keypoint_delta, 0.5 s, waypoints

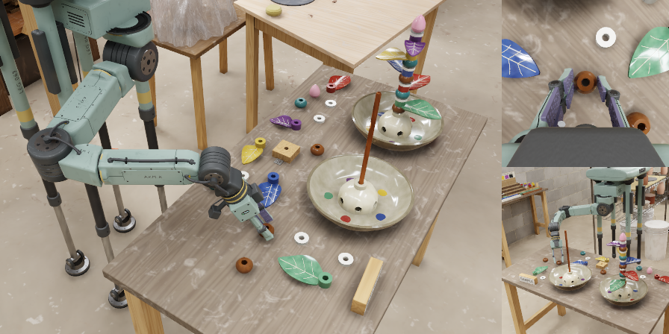R 37 970 862, 46 88 9, 21 0 -98, 41. Base. Camera 998, 0 67 74, 100 0 0

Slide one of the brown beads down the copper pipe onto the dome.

R576334537504499495501500506 B500500500
